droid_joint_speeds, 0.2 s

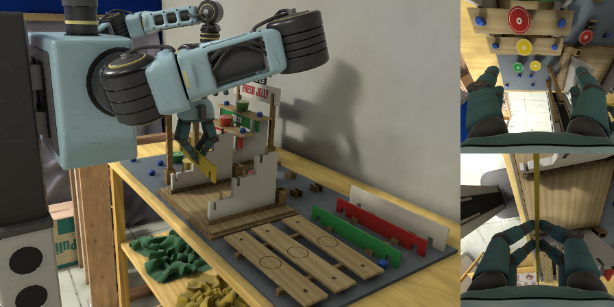R joints 109 26 -99 129 -78 79 -70, 289 -30 167, 0 0 -100, 99 -16 0, 0, tips 19 -7 130, 19 8 130, -19 8 131, -19 -7 131. L joints 111 51 -95 97 -75 100 -43, 479 232 269, 0 0 -100, 0 -100 0, 112, tips 19 66 131, 19 -66 131, -19 -66 131, -19 66 131. Torso joints 675. Base. Camera -164 -862 477, 53 79 -31, 84 -55 3

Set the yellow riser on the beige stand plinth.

[-0.17, -0.13, -0.29, -0.01, -0.36, -0.21, -0.22, 1.00, 0.000, 0.000, 0.000, 0.000, 0.000, 0.000, 0.000, 0.000, 0.000, 0.000, 0.000, 0.000, 0.00, 0.01, 0.00, 0.01, 0.00, -0.01, 0.00, 0.00, 0.000, 0.000, 0.000, 0.000, 0.000, 0.000, 0.000, 0.000, 0.000, 0.000, 0.000, 0.000, 0.003, 0.000, 0.000, 0.00]
